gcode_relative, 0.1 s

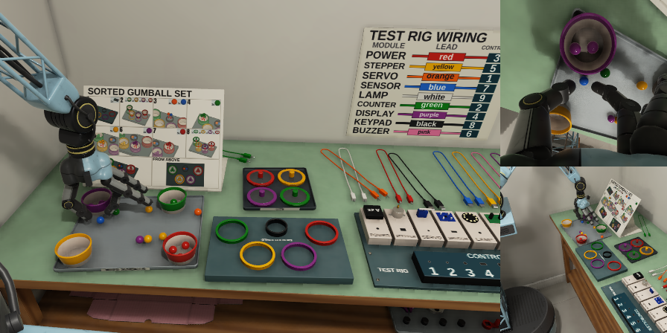R 674 212 48, 0 1 -100, 48 -88 -1, 28, tips 0 -27 176, 30 125 157, 0 25 178, -30 125 157. Camera -47 -240 679, 84 7 -54, 9 -100 1

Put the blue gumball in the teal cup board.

G91 G1 X-0.3 Y-0.3 Z-4.5 A0.0 B0.0 C0.0 S25.9
M100 (thumb) 0.0 1.7 0.0
M100 (middle) 0.0 -1.1 0.1
